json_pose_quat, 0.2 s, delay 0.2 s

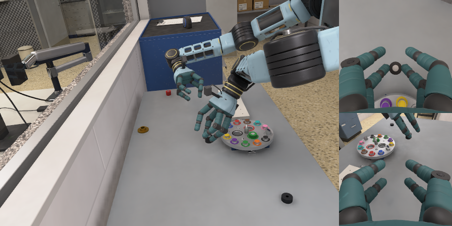R 516 -191 109, -32 86 -39, 94 35 0, 32, tips 19 -24 131, 19 24 131, -19 24 131, -19 -24 131. L 495 56 82, 59 27 -76, 41 -91 0, 32, tips 18 24 131, 19 -24 131, -19 -18 134, -19 19 134. Base. Camera 540 767 531, 7 -88 -46, -99 -2 -11
{"right": {"position": [0.516, -0.191, 0.109], "rotation": [0.453, -0.476, -0.684, -0.317], "gripper": 0.032, "thumb": [0.019, -0.024, 0.131], "index": [0.019, 0.024, 0.131], "middle": [-0.019, 0.024, 0.131], "ring": [-0.019, -0.024, 0.131]}, "left": {"position": [0.495, 0.056, 0.082], "rotation": [0.073, -0.917, -0.199, -0.338], "gripper": 0.032, "thumb": [0.018, 0.024, 0.131], "index": [0.019, -0.024, 0.131], "middle": [-0.019, -0.018, 0.134], "ring": [-0.019, 0.019, 0.134]}, "base": [0.000, 0.000, 0.000]}

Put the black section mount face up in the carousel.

{"right": {"middle": [-0.019, 0.025, 0.131], "ring": [-0.019, -0.025, 0.132]}, "left": {"position": [0.406, 0.000, 0.073], "rotation": [0.062, -0.925, -0.168, -0.335], "thumb": [0.018, 0.023, 0.131], "middle": [-0.019, -0.010, 0.131], "ring": [-0.019, 0.011, 0.132]}}
